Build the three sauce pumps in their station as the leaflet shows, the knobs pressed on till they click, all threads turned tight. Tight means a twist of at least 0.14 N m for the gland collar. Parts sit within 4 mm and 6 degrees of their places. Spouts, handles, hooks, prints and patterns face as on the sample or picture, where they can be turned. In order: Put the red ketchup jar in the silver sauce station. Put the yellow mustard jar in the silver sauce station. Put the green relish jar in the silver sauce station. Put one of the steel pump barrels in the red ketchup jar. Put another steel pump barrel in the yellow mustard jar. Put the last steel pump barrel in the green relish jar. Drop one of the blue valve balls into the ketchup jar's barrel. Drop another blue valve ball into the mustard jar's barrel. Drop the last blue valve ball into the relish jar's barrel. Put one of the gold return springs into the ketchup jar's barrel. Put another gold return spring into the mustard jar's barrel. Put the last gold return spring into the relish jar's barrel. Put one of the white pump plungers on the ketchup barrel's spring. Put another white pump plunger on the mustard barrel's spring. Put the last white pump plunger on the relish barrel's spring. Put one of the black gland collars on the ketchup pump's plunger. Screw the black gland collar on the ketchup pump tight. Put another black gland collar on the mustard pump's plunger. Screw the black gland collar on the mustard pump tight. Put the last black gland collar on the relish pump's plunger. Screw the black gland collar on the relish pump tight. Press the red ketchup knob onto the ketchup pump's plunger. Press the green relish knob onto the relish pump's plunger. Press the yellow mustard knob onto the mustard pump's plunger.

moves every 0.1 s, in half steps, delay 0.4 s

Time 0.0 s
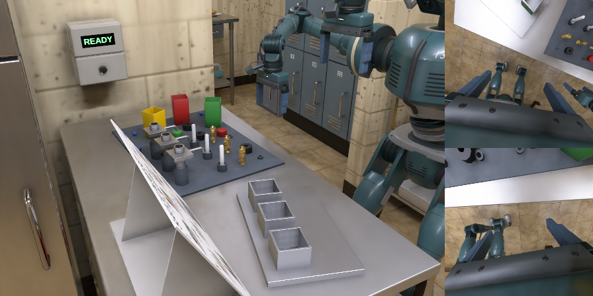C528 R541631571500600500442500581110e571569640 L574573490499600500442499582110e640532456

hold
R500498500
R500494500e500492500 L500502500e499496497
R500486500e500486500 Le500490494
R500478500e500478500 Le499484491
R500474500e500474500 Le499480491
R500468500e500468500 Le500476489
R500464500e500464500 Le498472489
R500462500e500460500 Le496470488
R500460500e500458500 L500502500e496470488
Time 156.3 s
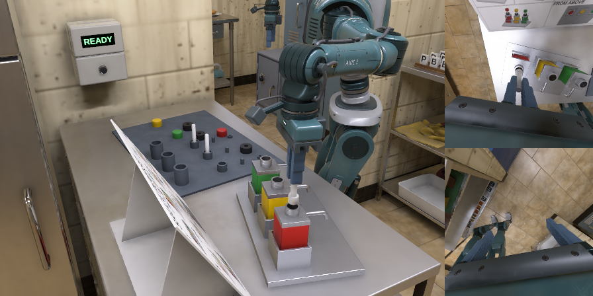C528 R553604701500600500525500597110e625543723 L533603406498600500484500599011e586557459

L500512500
L500512500
L500514500
L500514500
L498516499
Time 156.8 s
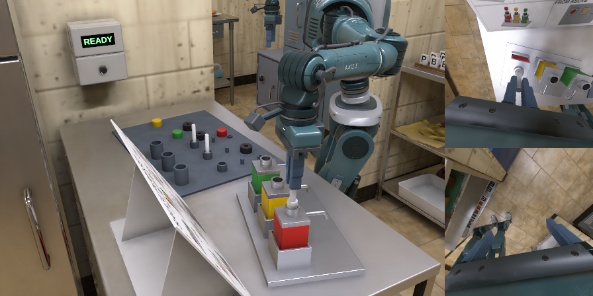C528 R553604701500600500525500597110e625543723 L532606406498600500484500599011e586558459

L498516499
L500516500
L500514500
L500514500
L500516500
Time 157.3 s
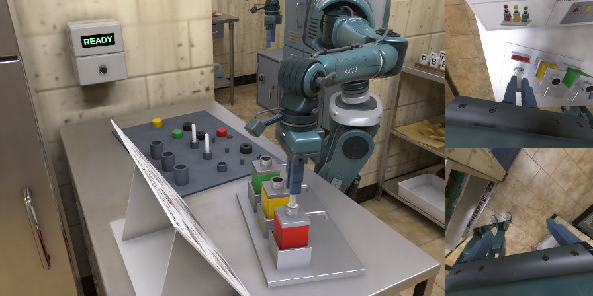C528 R553604701500600500525500597110e625543723 L532609406498600500484500599011e586558459

L500516500
L500516500
L500514500
hold
hold
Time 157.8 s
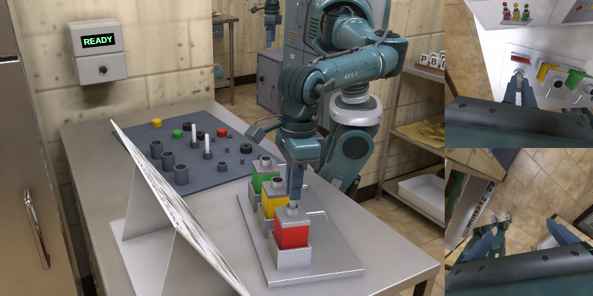C528 R553604701500600500525500597110e625543723 L532612406498600500484500599011e586559459

L500500500
hold
hold
hold
hold
hold
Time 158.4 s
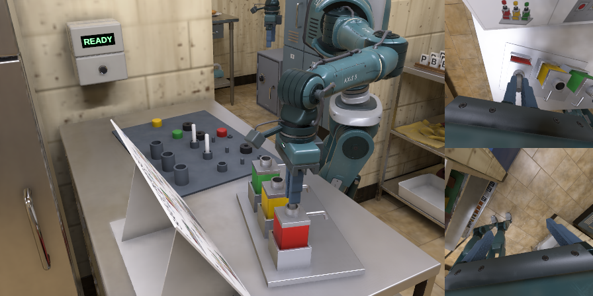C528 R553604701500600500525500597110e625543723 L532614406498600500484500599011e586559459

L500500500500500500513
hold
hold
hold
hold
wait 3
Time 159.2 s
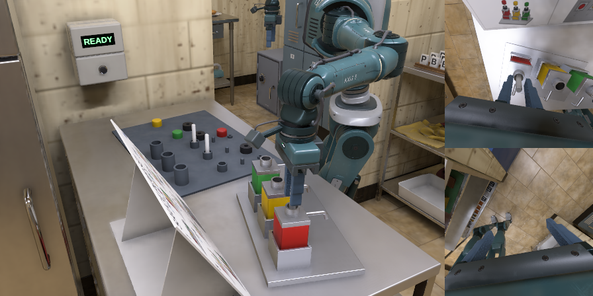C528 R553604701500600500525500597110e625543723 L532614406498600500484500599024e586559459

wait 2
L500476500
L500452500
L495440509
L489446524500500500506
L478468552
L471494575
L464514592
L461522600
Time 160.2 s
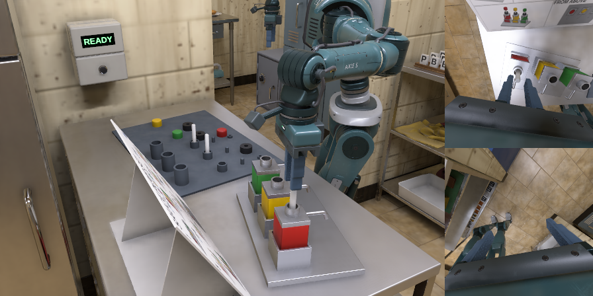C528 R553604701500600500525500597110e625543723 L532604407498600500485500599025e586558459

L459526604
L459526604503498499500
L458526603e489506496
L458526603e481508496
L458524603e474504497
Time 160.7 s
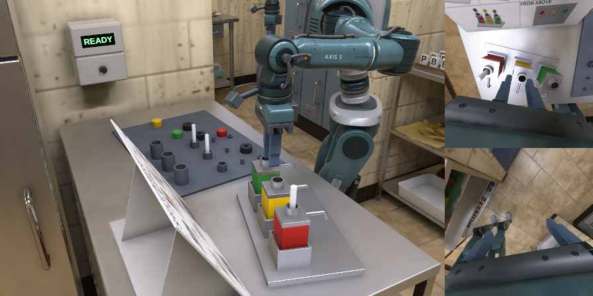C528 R553604701500600500525500597110e625543723 L523604429498600499484500599030e592558460

L459526604e468500496
L459526604e460500498
L459526601e451500497
L459524601e442500501
L459524601e437500506
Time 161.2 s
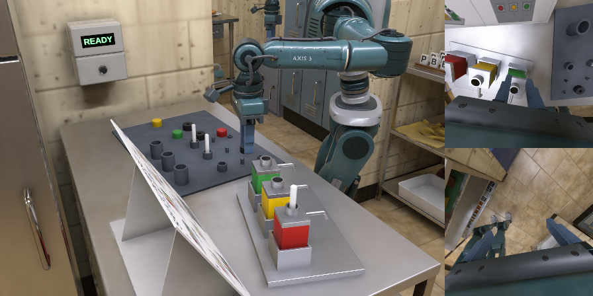C528 R553604701500600500525500597110e625543723 L512611457499600500483500599030e589559459

L459524601502498501500
L460524602
L460524602
L459524601
L459524601
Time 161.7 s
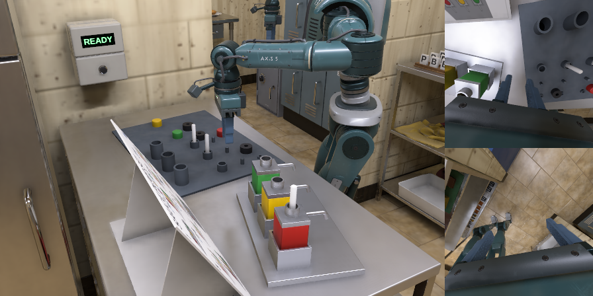C528 R553604701500600500525500597110e625543723 L501617484499600500483499599030e575558460

L462524596
L469520579e430504534
L477512556e449498529
L488504530
hold
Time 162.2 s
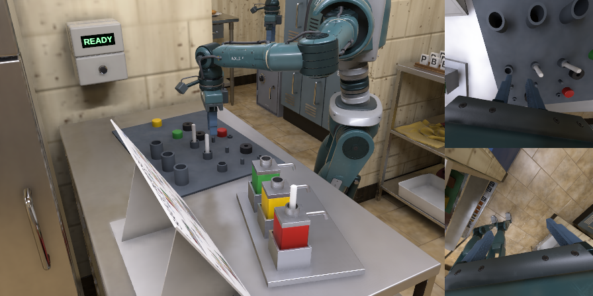C528 R553604701500600500525500597110e625543723 L490624511499600501483499598030e553560465

hold
hold
L500516500
L499534497
L499548497
